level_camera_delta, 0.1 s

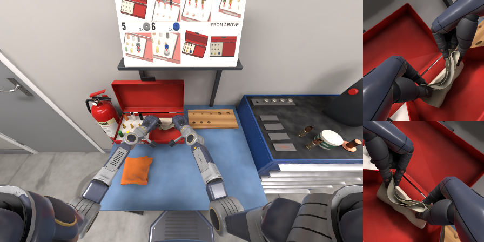R -45 661 495, -25 83 50, -38 -56 74, 0, tips 15 39 126, 16 54 126, 6 45 67, -10 42 60, -21 40 54. L -135 662 491, 26 83 50, -37 56 -74, 0, tips 15 -39 126, 17 -54 126, 6 -45 63, -10 -43 56, -22 -42 51. Base. Head 0 52. Camera 1570, 0 79 61, 100 0 0

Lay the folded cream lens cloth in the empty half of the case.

R500503496499500500501t501510497i502490497m500500500r500500500l500500499 L500503496499500501500t502481494i502514495m500500500r500500500l500500500 B500500500
